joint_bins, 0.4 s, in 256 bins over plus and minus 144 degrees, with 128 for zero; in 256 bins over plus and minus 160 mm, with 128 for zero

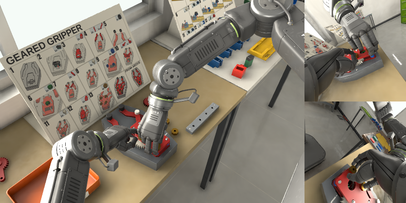R joints 108 35 -121 105 132 -41 -58, 439 -45 79, 0 -2 -100, -21 98 -2, 25, tips 16 21 105, 20 59 105, 5 59 105, -8 34 52, -19 34 47. L joints 69 34 -77 89 112 -53 -35, 495 2 66, -21 -26 -94, -20 95 -22, 0, tips 27 -65 79, 24 -92 102, 4 -33 53, -8 -32 49, -19 -32 46. Torso joints 604. Base. Camera 200 315 701, 40 -57 -72, -81 -59 1

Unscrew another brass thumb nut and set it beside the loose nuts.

135 125 119 133 115 141 156 81 126 128 128 128 128 128 128 128 128 128 128 131 128 128 130 128 128 128 128 128 128 128 0 128 128 128 128 128 128 128 128 128 128 128 128 128 128 128 128 128 128 128
